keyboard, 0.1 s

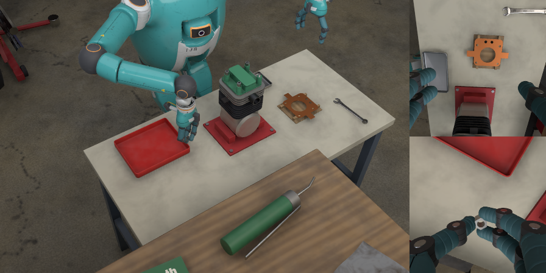R -66 1197 1052, 0 100 1, 45 0 89, 0, tips 0 -10 145, 12 9 146, -12 6 145. L 381 1035 1418, 0 100 -1, 55 -1 -83, 95, tips 0 56 145, 12 -56 147, -12 -56 147. Base. Camera 1374, 0 75 66, 100 1 0

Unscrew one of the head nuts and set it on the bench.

R> a10 f25 s7 e6 L> x1
